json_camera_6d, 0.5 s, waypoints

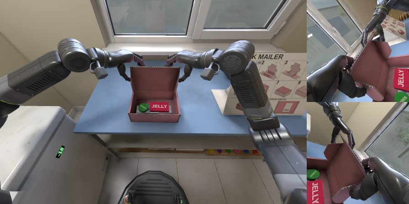R 90 -126 470, -30 35 89, -66 -74 6, 64, tips 13 7 124, 21 86 125, 4 86 125, -13 86 122, -27 88 109. L -78 -129 474, 33 35 88, -70 72 -3, 64, tips 14 -7 124, 21 -86 126, 4 -86 125, -12 -87 121, -28 -89 109. Base. Head 2 43. Camera 493, 0 -63 -78
{"right": {"position": [0.090, -0.126, 0.470], "rotation": [-0.682, 0.571, -0.456, -0.664, -0.745, 0.061], "gripper": 0.064, "thumb": [0.013, 0.007, 0.124], "index": [0.021, 0.086, 0.125], "middle": [0.004, 0.086, 0.125], "ring": [-0.013, 0.086, 0.122], "little": [-0.027, 0.088, 0.109]}, "left": {"position": [-0.078, -0.129, 0.474], "rotation": [0.636, 0.603, -0.481, -0.698, 0.715, -0.026], "gripper": 0.064, "thumb": [0.014, -0.007, 0.124], "index": [0.021, -0.086, 0.126], "middle": [0.004, -0.086, 0.125], "ring": [-0.012, -0.087, 0.121], "little": [-0.028, -0.089, 0.109]}, "base": [0.000, 0.000, 0.000], "head": [0.028, 0.746]}

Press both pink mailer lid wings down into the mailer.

{"right": {"position": [0.089, -0.125, 0.469], "rotation": [-0.675, 0.580, -0.456, -0.669, -0.741, 0.048], "gripper": 0.063, "thumb": [0.016, 0.008, 0.125], "index": [0.021, 0.086, 0.125], "middle": [0.004, 0.086, 0.125], "ring": [-0.013, 0.087, 0.122], "little": [-0.027, 0.089, 0.110]}, "left": {"position": [-0.077, -0.128, 0.473], "rotation": [0.631, 0.603, -0.488, -0.698, 0.716, -0.016], "gripper": 0.063, "thumb": [0.016, -0.009, 0.124], "index": [0.021, -0.086, 0.126], "middle": [0.004, -0.085, 0.125], "ring": [-0.012, -0.087, 0.121], "little": [-0.028, -0.089, 0.109]}, "base": [0.000, 0.000, 0.000], "head": [0.028, 0.746]}
